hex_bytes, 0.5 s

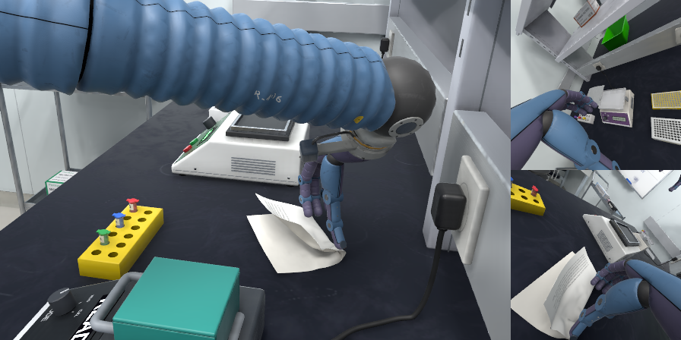R 110 342 598, 0 100 0, -30 0 95, 76, tips 15 -5 142, 23 87 142, 6 87 142, -11 87 137. L -122 -1 1251, 0 100 0, -82 0 -57, 116, tips 15 27 139, 23 -111 142, 6 -111 142, -10 -112 137. Camera 373, 1 40 92, 100 -2 0

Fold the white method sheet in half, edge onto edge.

7FC7EB8DC8157FC7FE5B18008008008008008008008008008008008008038087FB800800802000800800800800800800800800800800800800
